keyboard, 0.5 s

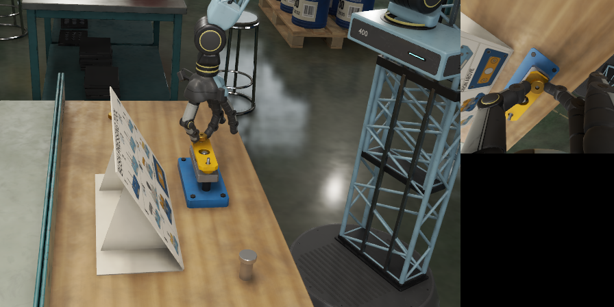R -5 795 1526, 0 100 0, 71 0 70, 23, tips 0 -24 176, 30 105 172, 0 22 178, -30 95 176. Camera 928, 4 49 87, 100 -9 0

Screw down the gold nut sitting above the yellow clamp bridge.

> d1 q14 z4 thumb 0 -16 4 index 0 -1 1 middle 0 23 9
